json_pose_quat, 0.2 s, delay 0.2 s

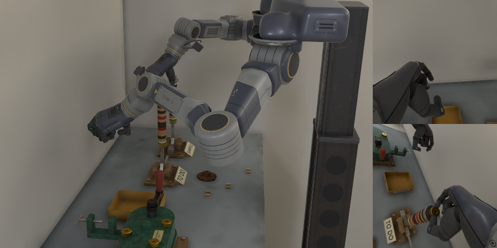R 427 -120 294, -1 0 -100, 74 67 -1, 10, tips 16 29 107, 18 64 108, 7 44 64, -10 41 57, -22 41 52. L 523 152 253, 14 -48 -86, -96 -28 0, 24, tips 16 -19 106, 17 -74 108, 7 -43 74, -10 -40 66, -21 -39 59. Base. Camera 130 1460 782, 13 -93 -34, -99 -14 1
{"right": {"position": [0.427, -0.120, 0.294], "rotation": [0.004, -0.406, -0.914, 0.002], "gripper": 0.010, "thumb": [0.016, 0.029, 0.107], "index": [0.018, 0.064, 0.108], "middle": [0.007, 0.044, 0.064], "ring": [-0.010, 0.041, 0.057], "little": [-0.022, 0.041, 0.052]}, "left": {"position": [0.523, 0.152, 0.253], "rotation": [0.156, 0.773, -0.577, 0.210], "gripper": 0.024, "thumb": [0.016, -0.019, 0.106], "index": [0.017, -0.074, 0.108], "middle": [0.007, -0.043, 0.074], "ring": [-0.010, -0.040, 0.066], "little": [-0.021, -0.039, 0.059]}, "base": [0.000, 0.000, 0.000]}

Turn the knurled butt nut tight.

{"right": {"position": [0.425, -0.120, 0.294], "rotation": [0.003, -0.713, -0.701, 0.006], "gripper": 0.000, "thumb": [0.017, 0.032, 0.104], "index": [0.019, 0.056, 0.105], "middle": [0.007, 0.044, 0.063], "ring": [-0.010, 0.042, 0.056], "little": [-0.021, 0.041, 0.052]}, "left": {"thumb": [0.017, -0.020, 0.106], "index": [0.017, -0.075, 0.108], "ring": [-0.010, -0.041, 0.065], "little": [-0.021, -0.039, 0.060]}}
